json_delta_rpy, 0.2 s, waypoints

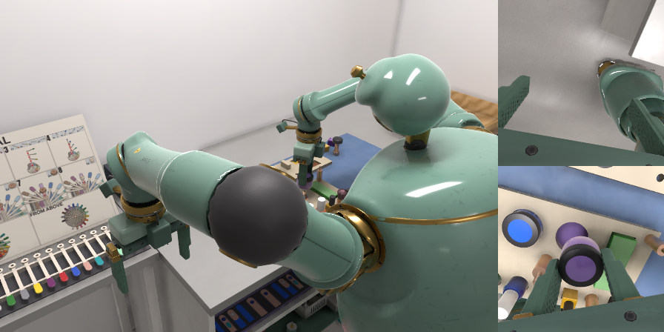R 482 -125 92, -1 0 -100, 43 -90 0, 45. L 329 438 217, 0 0 -100, 0 -100 0, 110. Base. Camera -184 672 745, 64 -56 -52, -66 -75 0

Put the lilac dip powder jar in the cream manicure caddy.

{"right": {"position": {"x": 3.6, "y": 13.8, "z": -15.5}, "rotation": {"roll": 0.5, "pitch": -0.3, "yaw": 0.0}, "grip": 0.31}, "left": {"position": {"x": -0.3, "y": -0.5, "z": 0.4}, "rotation": {"roll": -0.1, "pitch": 0.0, "yaw": 0.0}}, "base": {"forward": 0.2, "left": 0.0, "turn_left": 0.0}}
